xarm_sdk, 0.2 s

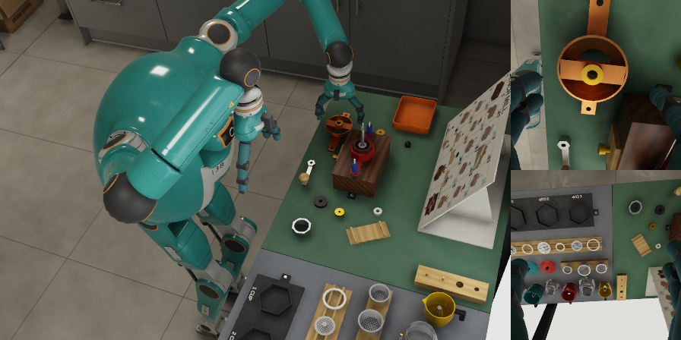R 375 -205 471, 1 0 -100, 0 100 0, 126, tips 0 -75 146, 12 74 147, -12 74 147. L 364 334 80, -1 -1 -100, 100 8 -1, 103, tips 0 62 146, 12 -59 147, -12 -59 147. Base. Camera 789 -893 1352, -35 56 -75, 91 40 -12
right.set_servo_cartesian([374.9, -205.4, 471.4, 179.8, 0.4, 179.9])
right.set_gripper_position(850)
right.move_thumb(0.0, -74.9, 145.6)
right.move_index(11.5, 73.6, 146.7)
right.move_middle(-11.5, 73.6, 146.7)
left.set_servo_cartesian([363.5, 334.0, 80.2, -179.3, 0.3, 94.4])
left.set_gripper_position(697)
left.move_thumb(0.0, 61.6, 145.9)
left.move_index(11.5, -58.5, 146.7)
left.move_middle(-11.5, -59.3, 146.7)
base.move(0.0, 0.0, 0.0)

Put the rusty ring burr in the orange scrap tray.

right.set_servo_cartesian([375.1, -205.6, 471.2, 179.8, 0.4, 179.9])
left.set_servo_cartesian([380.4, 315.0, 124.5, -179.1, 0.3, 98.7])
left.set_gripper_position(591)
left.move_thumb(0.0, 55.6, 145.9)
left.move_index(11.5, -47.4, 146.7)
left.move_middle(-11.5, -47.6, 146.8)
base.move(0.2, -0.1, 0.0)
